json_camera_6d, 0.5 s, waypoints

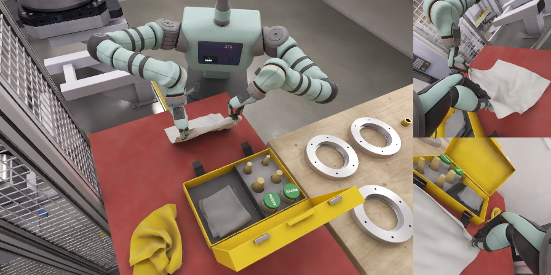R -78 -8 825, -2 58 81, 19 80 -57, 0, tips 14 31 105, 18 43 105, 7 42 106. L 102 -78 863, -3 59 81, 95 -23 20, 0, tips 13 -37 104, 19 -44 105, 4 -38 105. Base. Camera 792, 3 -59 -81
{"right": {"position": [-0.078, -0.008, 0.825], "rotation": [0.981, -0.142, 0.130, 0.191, 0.800, -0.569], "gripper": 0.000, "thumb": [0.014, 0.031, 0.105], "index": [0.018, 0.043, 0.105], "middle": [0.007, 0.042, 0.106]}, "left": {"position": [0.102, -0.078, 0.863], "rotation": [-0.301, -0.777, 0.553, 0.953, -0.229, 0.197], "gripper": 0.000, "thumb": [0.013, -0.037, 0.104], "index": [0.019, -0.044, 0.105], "middle": [0.004, -0.038, 0.105]}, "base": [0.000, 0.000, 0.000]}

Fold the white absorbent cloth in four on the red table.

{"right": {"position": [-0.065, 0.029, 0.826], "rotation": [0.983, -0.133, 0.124, 0.180, 0.797, -0.577], "gripper": 0.000, "thumb": [0.016, 0.062, 0.090], "index": [0.016, 0.025, 0.097], "middle": [0.004, 0.032, 0.100]}, "left": {"position": [0.115, -0.042, 0.865], "rotation": [-0.302, -0.774, 0.556, 0.953, -0.230, 0.197], "gripper": 0.000, "thumb": [0.016, -0.062, 0.090], "index": [0.016, -0.027, 0.096], "middle": [0.004, -0.031, 0.100]}, "base": [0.001, 0.000, 0.000]}
